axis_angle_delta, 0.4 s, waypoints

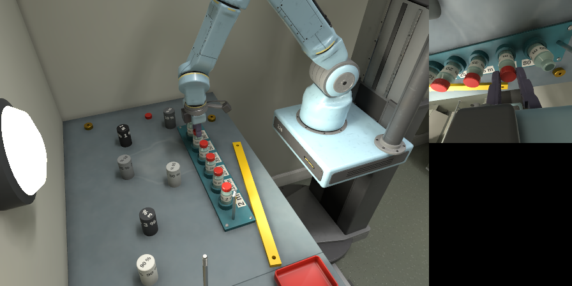R 476 -64 91, -4 -1 -100, 0 -100 1, 24. Camera 710 698 736, -27 -71 -65, -94 35 0

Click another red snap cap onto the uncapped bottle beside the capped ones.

position: 0.0 0.0 0.0; rotation: 0.52 -0.26 0.81 0.9; gripper: 3.6
